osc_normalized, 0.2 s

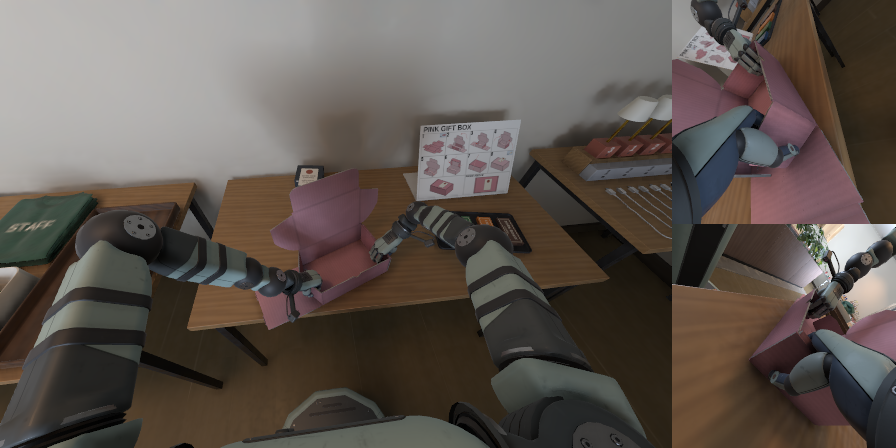R 538 -212 827, -4 9 -100, -37 92 10, 7, tips 13 30 103, 17 50 104, 3 51 104, -10 51 101. L 449 24 823, 0 -1 -100, -53 84 0, 0, tips 13 -33 104, 18 -43 106, 2 -41 103, -10 -39 101. Base. Camera 131 -10 1518, 64 -7 -76, -11 -99 0

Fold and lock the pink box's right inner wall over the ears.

[0.000, 0.000, 0.000, 0.000, 0.000, 0.000, 0.99, 0.000, 0.002, -0.006, 0.000, 0.000, 0.000, 0.000, -0.007, -0.005, 0.000, 0.000, 0.000, -0.005, 0.000, 0.001, 0.002, -0.003, -0.013, 1.00, -0.013, 0.093, 0.069, 0.006, -0.058, 0.038, -0.005, -0.023, 0.017, -0.001, -0.010, 0.001, 0.000, 0.000, 0.000]
